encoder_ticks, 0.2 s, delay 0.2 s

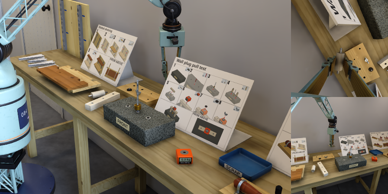R joints -3 41 87 6 51 84, 892 72 140, 1 8 -100, -100 -9 -2, 32. Torso joints 45. Base. Camera 877 -1684 766, -6 92 -39, 100 7 1
2015,2517,3037,2117,2631,3000,32,45,0,0,2048

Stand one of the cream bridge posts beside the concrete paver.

2130,2455,3141,2304,2636,2848,0,45,0,0,2048
